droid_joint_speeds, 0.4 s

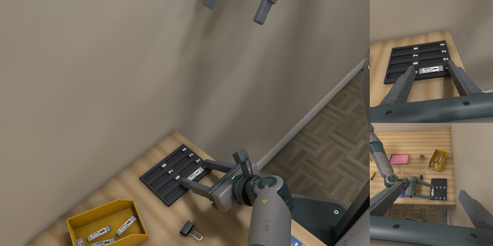R joints 162 30 -139 132 -29 18 3, 457 -20 423, 29 62 -73, 77 -60 -20, 128. L joints 74 53 -122 139 -13 -54 -89, 498 132 26, 66 -48 -57, -59 -81 1, 74. Torso joints 787. Camera 438 650 835, 12 -64 -76, -98 -18 0

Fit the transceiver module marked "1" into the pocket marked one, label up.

[0.00, 0.00, 0.00, 0.00, 0.00, 0.00, 0.00, 0.00, 0.18, 0.04, 0.01, 0.16, 0.19, -0.07, -0.08, 0.18, 0.000]
